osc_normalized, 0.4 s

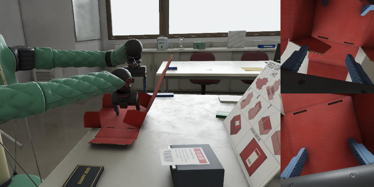R 764 191 778, -11 46 -88, 97 23 0, 89. L 759 300 857, 2 0 -100, -97 -23 -2, 81. Base. Camera 1191 -664 1142, -37 89 -28, 92 38 -3

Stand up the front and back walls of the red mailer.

[0.000, 0.000, 0.000, 0.000, 0.000, 0.000, -0.61, -0.099, -0.021, 0.164, 0.000, 0.000, 0.000, -0.47, 0.000, 0.000, 0.000]
